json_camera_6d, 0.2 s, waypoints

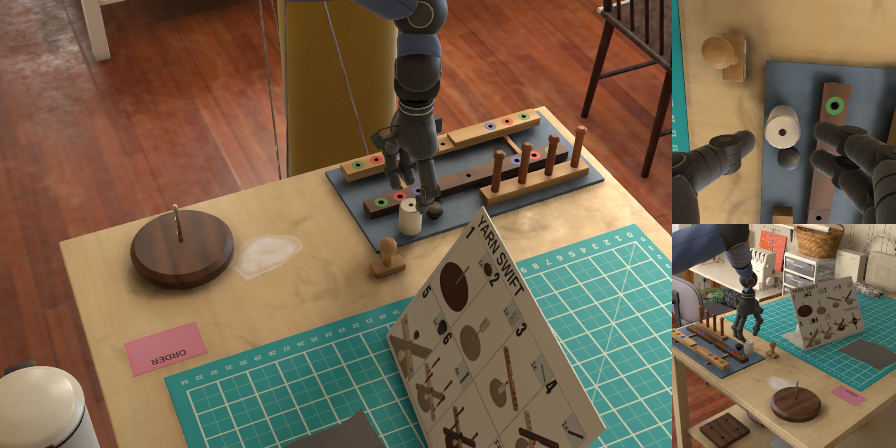R 139 -62 1753, 2 73 68, -39 -62 68, 55, tips 0 -39 176, 15 38 178, -15 38 178. Base. Camera 2163, -2 -73 -69
{"arm": {"position": [0.139, -0.062, 1.753], "rotation": [-0.919, 0.282, -0.277, -0.395, -0.620, 0.678], "gripper": 0.055, "thumb": [0.000, -0.039, 0.176], "index": [0.015, 0.038, 0.178], "middle": [-0.015, 0.038, 0.178]}, "base": [0.000, 0.000, 0.000]}

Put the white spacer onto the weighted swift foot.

{"arm": {"position": [0.139, -0.034, 1.774], "rotation": [-0.919, 0.282, -0.276, -0.393, -0.618, 0.681], "gripper": 0.048, "thumb": [0.000, -0.032, 0.176], "index": [0.015, 0.031, 0.178], "middle": [-0.015, 0.031, 0.178]}, "base": [0.000, 0.001, -0.001]}
